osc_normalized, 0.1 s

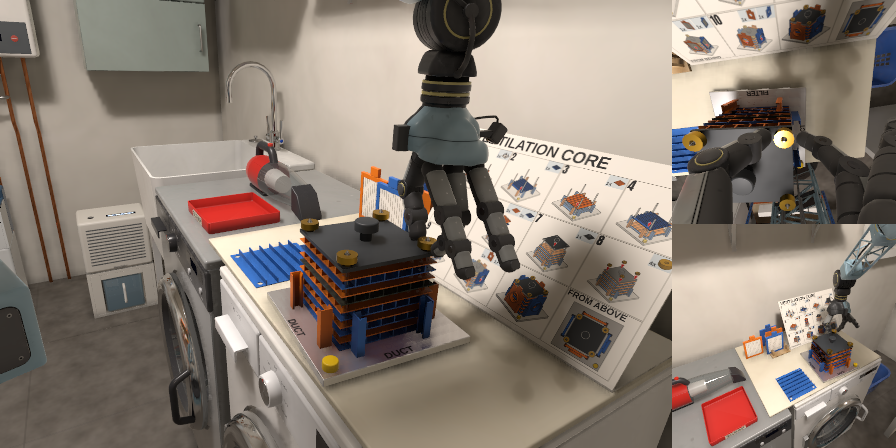R 610 -252 173, 1 0 -100, -49 -87 -1, 33, tips 0 -29 176, 30 125 157, 0 27 178, -30 125 157. Base. Camera 92 -519 402, 71 60 -36, 65 -76 3

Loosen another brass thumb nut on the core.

[0.000, 0.000, 0.000, 0.000, 0.000, 0.000, 0.56, 0.000, 0.000, 0.000, 0.000, 0.000, 0.000, 0.000, 0.000, 0.000, 0.000, 0.000, 0.000, 0.000, 0.000, 0.000]
